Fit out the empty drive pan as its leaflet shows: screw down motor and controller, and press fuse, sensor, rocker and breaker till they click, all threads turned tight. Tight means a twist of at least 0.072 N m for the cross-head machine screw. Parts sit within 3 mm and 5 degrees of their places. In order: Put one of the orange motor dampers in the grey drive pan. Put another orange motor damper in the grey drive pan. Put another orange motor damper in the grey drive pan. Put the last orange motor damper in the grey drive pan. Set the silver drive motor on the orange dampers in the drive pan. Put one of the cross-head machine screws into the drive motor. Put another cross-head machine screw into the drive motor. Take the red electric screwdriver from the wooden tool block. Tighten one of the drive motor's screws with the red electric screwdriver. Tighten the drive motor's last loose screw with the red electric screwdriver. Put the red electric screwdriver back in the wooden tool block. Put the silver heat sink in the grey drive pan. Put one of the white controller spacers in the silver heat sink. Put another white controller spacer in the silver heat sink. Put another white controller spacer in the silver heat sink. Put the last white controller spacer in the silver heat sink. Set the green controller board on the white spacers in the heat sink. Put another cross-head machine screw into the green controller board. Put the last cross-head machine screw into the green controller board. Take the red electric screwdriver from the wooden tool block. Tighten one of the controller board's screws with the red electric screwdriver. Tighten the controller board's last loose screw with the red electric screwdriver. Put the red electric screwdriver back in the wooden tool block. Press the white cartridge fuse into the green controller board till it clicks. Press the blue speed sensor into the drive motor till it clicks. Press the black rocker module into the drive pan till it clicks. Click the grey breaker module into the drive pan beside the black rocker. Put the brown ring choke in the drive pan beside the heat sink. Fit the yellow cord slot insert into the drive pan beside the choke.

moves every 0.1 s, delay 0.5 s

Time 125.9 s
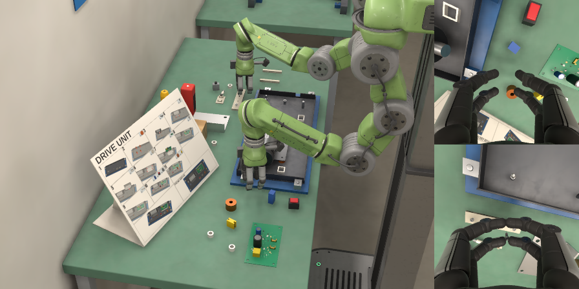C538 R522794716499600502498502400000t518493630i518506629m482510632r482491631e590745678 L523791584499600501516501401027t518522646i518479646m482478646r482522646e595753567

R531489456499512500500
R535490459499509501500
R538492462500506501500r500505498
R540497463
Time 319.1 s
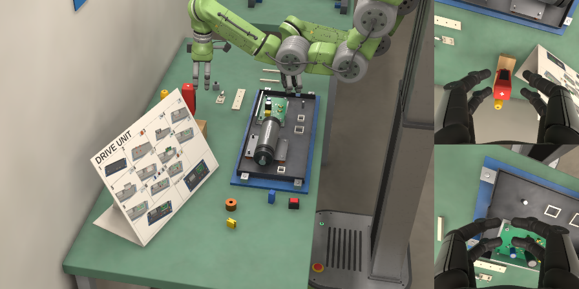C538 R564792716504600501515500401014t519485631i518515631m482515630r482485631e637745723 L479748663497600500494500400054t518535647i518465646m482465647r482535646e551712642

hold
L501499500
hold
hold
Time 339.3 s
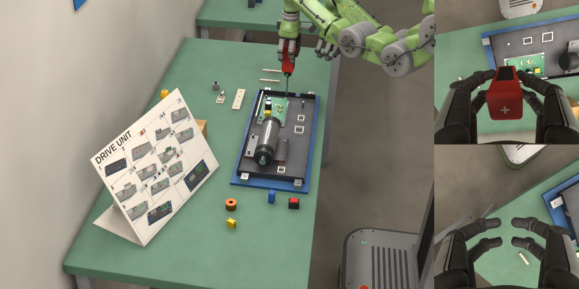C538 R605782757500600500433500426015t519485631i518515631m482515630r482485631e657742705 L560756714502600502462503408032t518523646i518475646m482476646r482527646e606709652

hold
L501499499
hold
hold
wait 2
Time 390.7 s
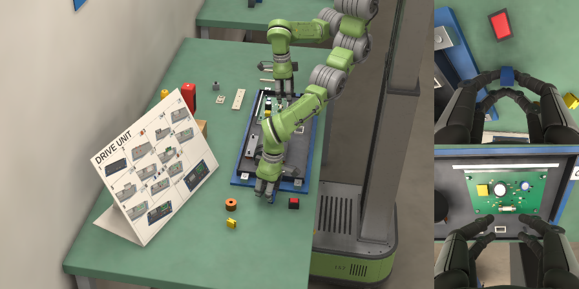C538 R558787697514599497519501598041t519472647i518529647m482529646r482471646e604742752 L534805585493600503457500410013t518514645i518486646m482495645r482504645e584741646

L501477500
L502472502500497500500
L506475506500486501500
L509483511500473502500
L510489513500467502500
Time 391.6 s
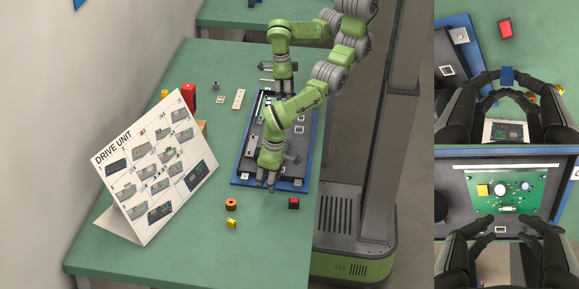C538 R558787697514599497519501598041t519472647i518529647m482529646r482471646e604742752 L536792587491600501477498403013t518514645i518486646m482495645r482504645e587739649

L508498510500466501500
L508499511500466501500
L508499510500465501500
L508499510500465501500
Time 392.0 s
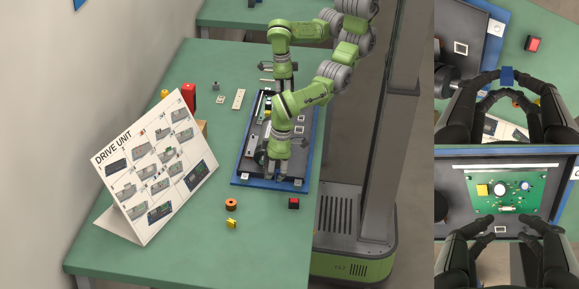C538 R558787697514599497519501598041t519472647i518529647m482529646r482471646e604742752 L539790591489599495523498403013t518514645i518486646m482495645r482504645e592743657

L508499509500466500500
L507500509500466500500
L507500509500465501500
L506499509500466501500
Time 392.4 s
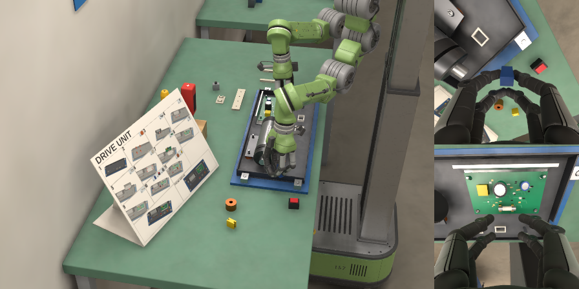C538 R558787697514599497519501598041t519472647i518529647m482529646r482471646e604742752 L543790596491599489568498427013t518514645i518486646m482495645r482504645e595746662

L506500509500466500500
L506500508501466500500
L506500508501465501500
L506500509501465501500
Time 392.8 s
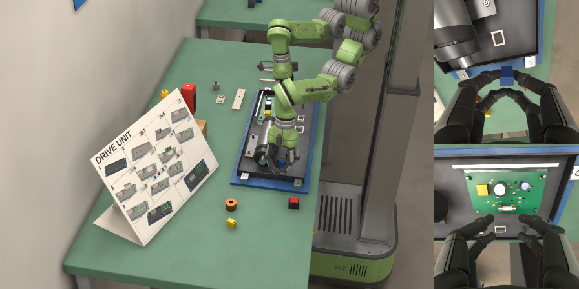C538 R558787697514599497519501598041t519472647i518529647m482529646r482471646e604742752 L546790599497599486596499471013t518514645i518486646m482495645r482504645e596749665

L505500510501466501500
L505501510501466501500
L505502511501466502500
L505502512502466502500
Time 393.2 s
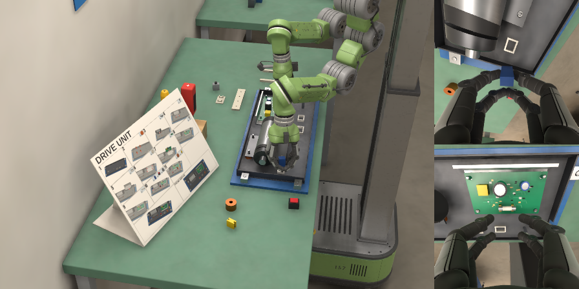C538 R558787697514599497519501598041t519472647i518529647m482529646r482471646e604742752 L548790603504599487596500529013t518514645i518486646m482495645r482504645e596750666

L505502513502467502500
L505502513502471502500
L505503513502475502500
L504502510501482502500
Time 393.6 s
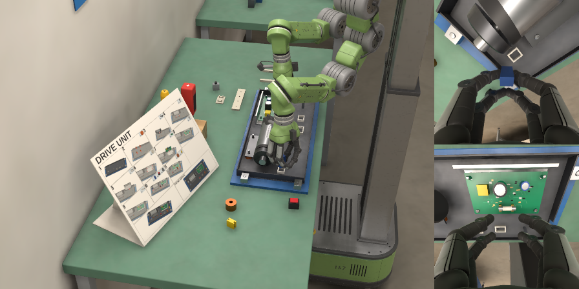C538 R558787697514599497519501598041t519472647i518529647m482529646r482471646e604742752 L550791607508599490573501569013t518514645i518486646m482495645r482504645e597752666

L502501507500489501500
hold
L501500501501499500500
hold
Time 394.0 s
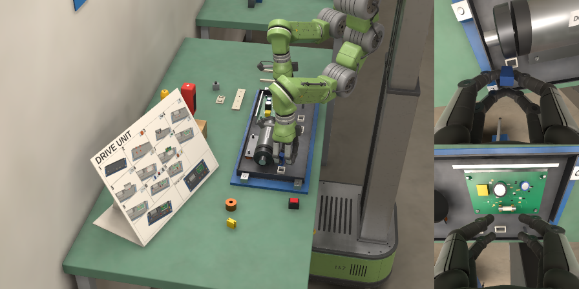C538 R558787697514599497519501598041t519472647i518529647m482529646r482471646e604742752 L552792613507600497529500596013t518514645i518486646m482495645r482504645e598754668

hold
hold
hold
hold
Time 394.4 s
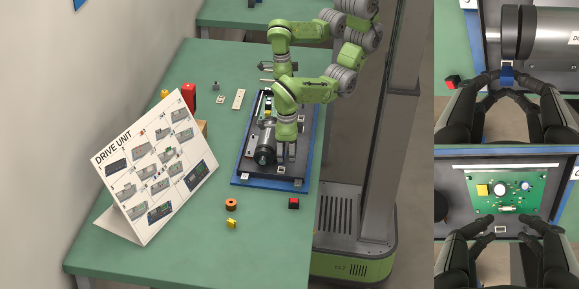C538 R558787697514599497519501598041t519472647i518529647m482529646r482471646e604742752 L552793615507600498520500598013t518514645i518486646m482495645r482504645e599754669

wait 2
L501500501
L501502501
L501504501499499500500
L502505500t500467479i500545468e502502502
L502505500e502501501
L501505501e501501501
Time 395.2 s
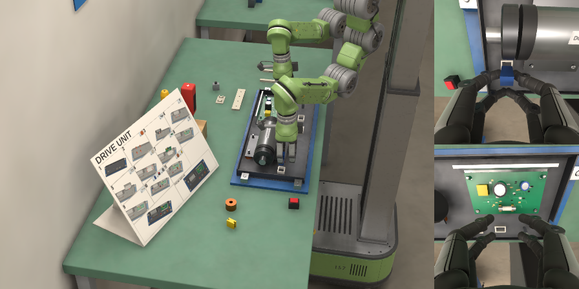C538 R558787697514599497519501598041t519472647i518529647m482529646r482471646e604742752 L552793615507600499520500598013t518514645i518486646m482495645r482504645e599754669

L501505501
L501504501500499501500
L502504500
L501505500
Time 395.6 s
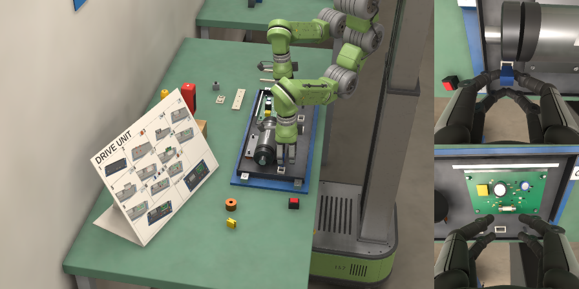C538 R558787697514599497519501598041t519472647i518529647m482529646r482471646e604742752 L552795615507600498519500598013t518514645i518485646m482495645r482504645e599755669

L501505501
L502504502
L502504502
L502506502
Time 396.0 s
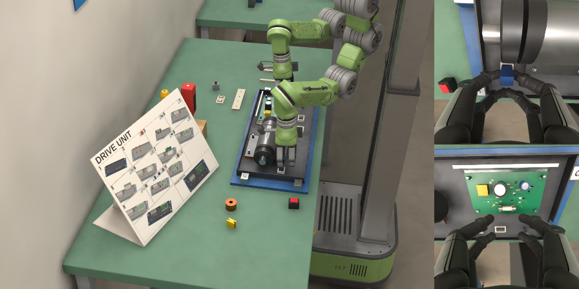C538 R558787697514599497519501598041t519472647i518529647m482529646r482471646e604742752 L552798615506600498518500598013t518514645i518485646m482495645r482504645e600757669

L503506502
L501499500500500500500
hold
L500499501
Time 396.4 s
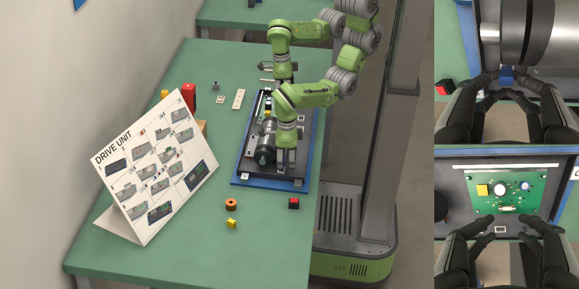C538 R558787698513599497519501598041t519472647i518529647m482529646r482471646e604742752 L552800615506600498518501598012t518514645i518485646m482495645r482504645e600758670

hold
hold
hold
hold
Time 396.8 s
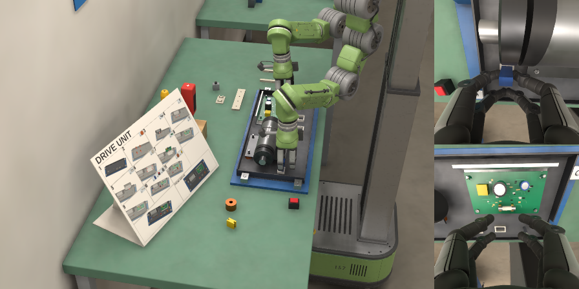C538 R558787697513599497519501598041t519472647i518529647m482529646r482471646e604742752 L552800615505600498518501598012t518514645i518485646m482495645r482504645e600758670

L502501501500500499500
L502502502
L502504502
L502506502501500500500
L502508501501501499500
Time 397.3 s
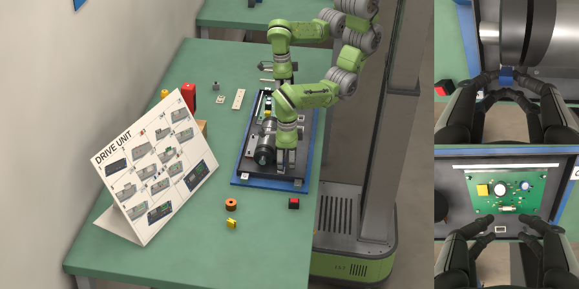C538 R558787697513599497519501598041t519472647i518529647m482529646r482471646e604742752 L552800615506600498518501598012t518514645i518485646m482495645r482504645e600758670

L502509501t500469481
L502509502
L502509502501500499500
hold
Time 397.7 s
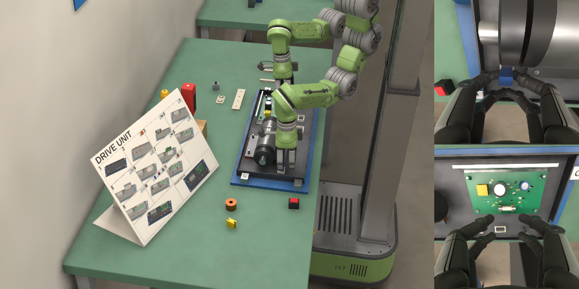C538 R558787698513599497519501598041t519472647i518529647m482529646r482471646e604742752 L552800615506600498518501598012t518513644i518485646m482495645r482504645e600758670

Li500547467
L501500500500500499500
hold
L501501501
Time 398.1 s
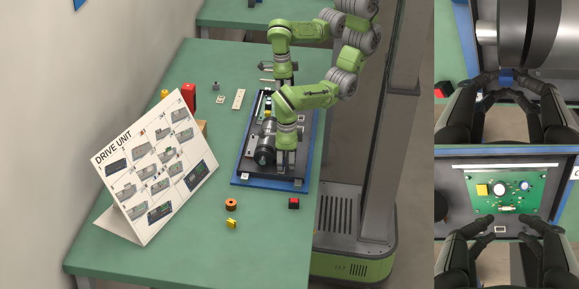C538 R558787698513599497519501598041t519472647i518529647m482529646r482471646e604742752 L552801615506600498519501598012t518513644i518485645m482495645r482504645e600758670

hold
hold
hold
L502501502501500499500
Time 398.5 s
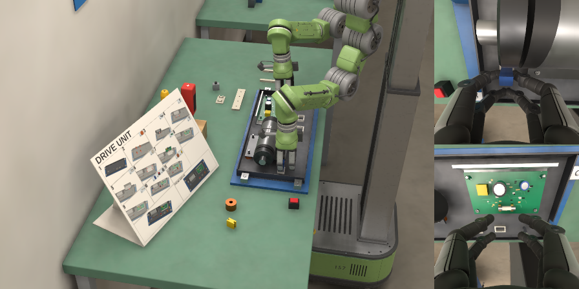C538 R558787697514599497519501598041t519472647i518529647m482529646r482471646e604742752 L552801615506600498519501598013t518514645i518485646m482495645r482504645e600758670

hold
L502501501
Lt500475487i500538478m500534476r500466475
Lt500491497i500514495m500513494r500487494
Lt500501500i500500501m500500501r500500501
Lt500501500i500499500m500499500r500501500
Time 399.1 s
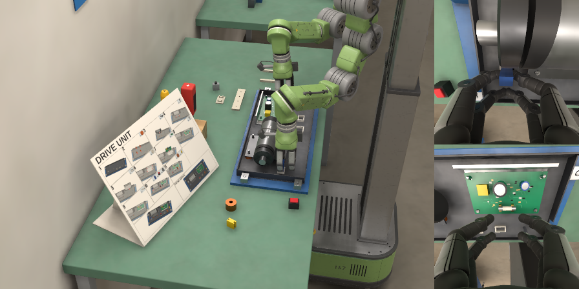C538 R558787697514599497519501598041t519472647i518529647m482529646r482471646e604742752 L552801615507600499519500598013t518514645i518485646m482495645r482504645e600758670

Lt500501499i500499500m500499499r500501499
Lt500502500i500499499m500499499r500501499
Lt500503500i500498499m500498499r500502499
Lt500503500
Lt500501500
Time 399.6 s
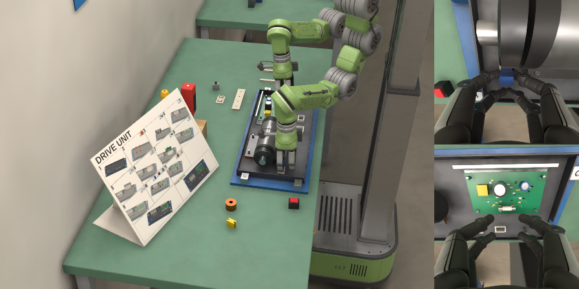C538 R558787697513599497519501598041t519472647i518529647m482529646r482471646e604742752 L552801615507600499519500598016t518515645i518483647m482493646r482506647e600758670

Li500500501m500493501r500507501
Lt500499501m500491501r500510501
Lt500500501m500492501r500509501
Lm500495501r500506501
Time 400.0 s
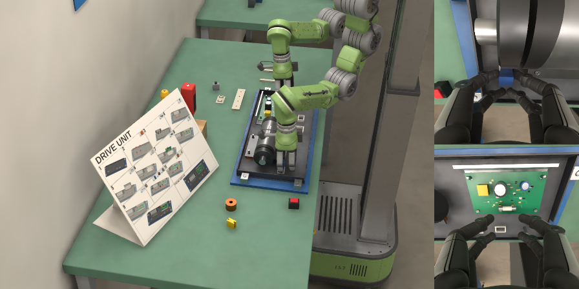C538 R558787697514599497519501598041t519472647i518529647m482529646r482471646e604742752 L553802615507600499519500598022t518519645i518481646m482491645r482508645e600758670

Lt500501501
hold
L501498501m500499500r500501500
L501493501
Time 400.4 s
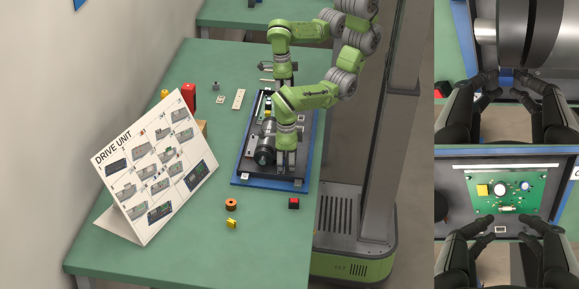C538 R558787697514599497519501598041t519472647i518529647m482529646r482471646e604742752 L553802615507600499519500598022t518518646i518480647m482484646r482516646e600758670

L501486501t500502500i500498500m500497500r500503500
L501478500t500508500i500492500m500492500r500508500
L501473498501504500500i500493500
L502479492502516501500t500505500
L503489486503527502500
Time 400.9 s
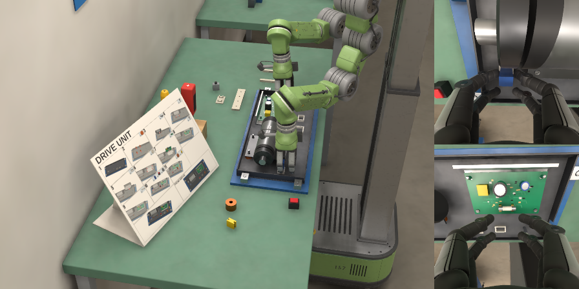C538 R558787697514599497519501598041t519472647i518529647m482529646r482471646e604742752 L553801615507600499519500598023t518519647i518481647m482481647r482519647e600758670

L504498485503533503500
L503501487502534503500
L503503488501530503500
L502504489501526503500
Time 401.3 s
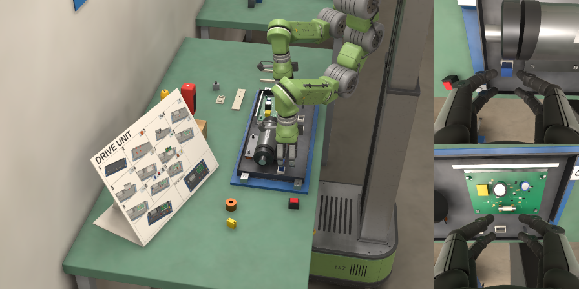C538 R558787697514599497519501598041t519472647i518529647m482529646r482471646e604742752 L553791613506600500529499596037t518527647i518474647m482474647r482526647e598752668

L500505490500519502500
L500504492499511501500
L500502495499505500500
hold
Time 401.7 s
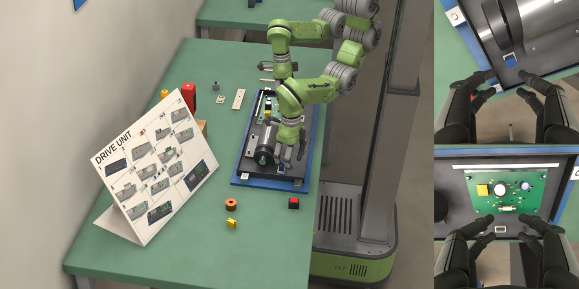C538 R558787697514599497519501598041t519472647i518529647m482529646r482471646e604742752 L554791608503600501567497575038t518527647i518473647m482473647r482527647e597750665

L501499501500500500500
hold
hold
B497506500
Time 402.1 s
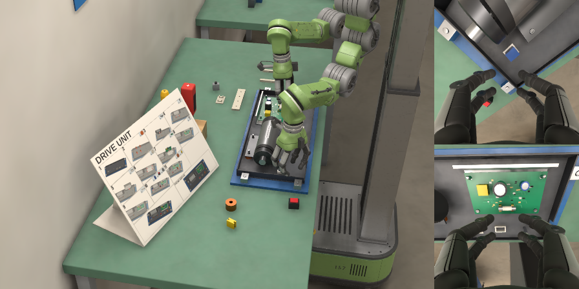C538 R558787697513599497519501598041t519472647i518529647m482529646r482471646e604742752 L553793603501600501583499556038t518527647i518473647m482473647r482527647e596751663

B492516500
B487527500
B482537500
B478545501
B476549501
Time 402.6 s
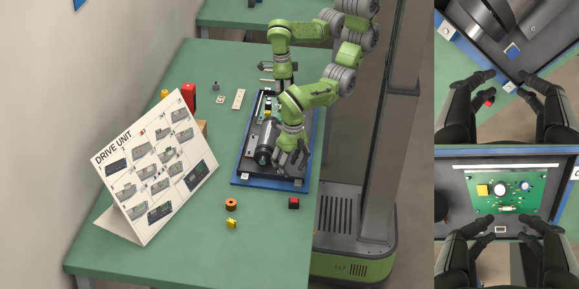C538 R558787697514599496519501598041t519472647i518529647m482529646r482471646e604742751 L553793603501600501583498556038t518527647i518473647m482473647r482527647e597750662

B475551500
B475551500
B477548500
B480542501
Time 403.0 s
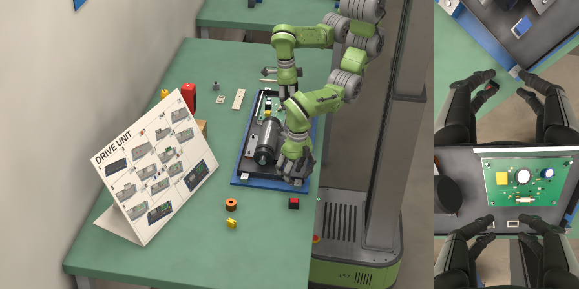C538 R562787681514599496519501598041t519472647i518529647m482529646r482471646e608742734 L558793586501600501583499556038t518527647i518473647m482473647r482527647e601750646

B483535501
B487525500
B493514500
hold
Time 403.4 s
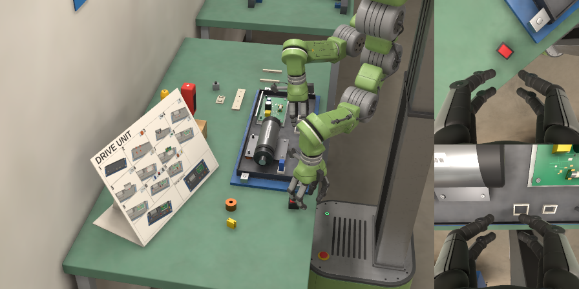C538 R568787656513599497519500598041t519472647i518529647m482529646r482471646e614742711 L564794562501600501583498556038t518527647i518473647m482473647r482527647e607750622

hold
hold
L500500500
hold
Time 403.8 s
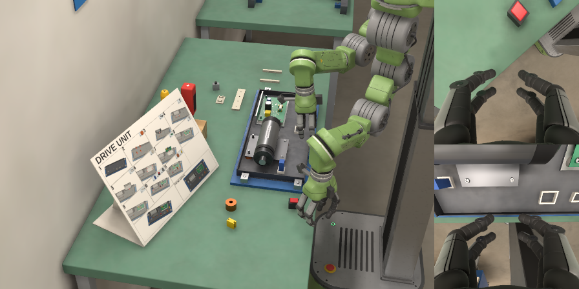C538 R572787643513599497519500598041t519472647i518529647m482529646r482471646e618742699 L568794549501600502583498556038t518527647i518473647m482473647r482527647e611750610

hold
hold
hold
hold
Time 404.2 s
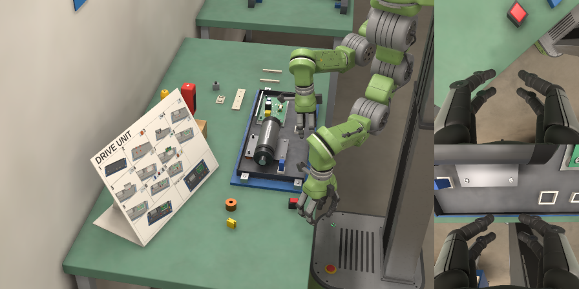C538 R571787645514599497519501598041t519472647i518529647m482529646r482471646e617742699 L567793550501600501583498556038t518527647i518473647m482473647r482527647e610750610

hold
R496497506500504501500 L499498506500504500500
R491495512499508501500 L496497511500509499500
R484492521499512502500 L490497519501515499500
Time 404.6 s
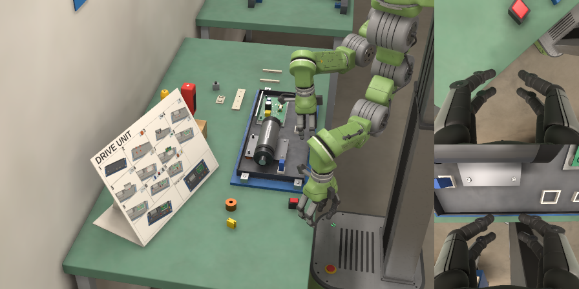C538 R572787644513599497519501598041t519472647i518529647m482529646r482471646e617742698 L568793549501600501583498556038t518527647i518473647m482473647r482527647e610750610

R478489530499515503500e500495513 L485498525502521500500e500499503
R474487536499516503500e498492513 L481500531501525501500
R473487538500515503500 L479501534499527502500
R472489538501513503500 L483504531499524503500
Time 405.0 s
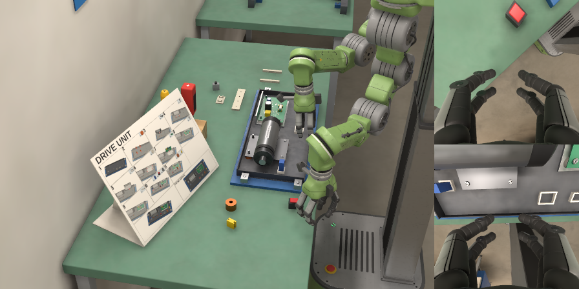C538 R569786646512599495524501597041t519472647i518529647m482529646r482471646e617742700 L566793552502600501586498551038t518527647i518473647m482473647r482527647e611750611

R470490538501512502500 L489506525499520502500
R469492538501510502500 L495506518500513501500
R469494537502509502500 L499504512500508501500
R469498536503509501500
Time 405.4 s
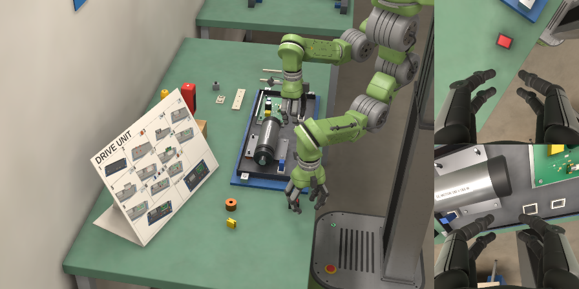C538 R558781661507599492546504589041t519472647i518529647m482529646r482471646e617740705 L558793565502600501599498517038t518527647i518473647m482473647r482527647e612750615

R467500537503509501500 L501500502
R467504537503509502500 L501500501501500500500
R468505536503510502500 L501499501
R473506532504509501500
